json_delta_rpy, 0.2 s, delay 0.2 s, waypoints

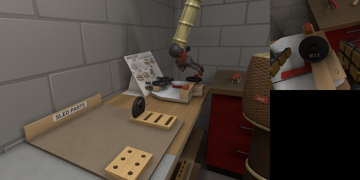R 232 -460 148, -73 -38 -57, -46 89 0, 122. Base. Camera 987 504 390, -32 -90 -29, -94 34 -3

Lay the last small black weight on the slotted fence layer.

{"arm": {"position": {"x": 93.1, "y": 51.3, "z": 0.0}, "rotation": {"roll": 6.0, "pitch": -15.1, "yaw": -12.8}, "grip": 0.97}, "base": {"forward": -0.4, "left": -0.2, "turn_left": 0.0}}
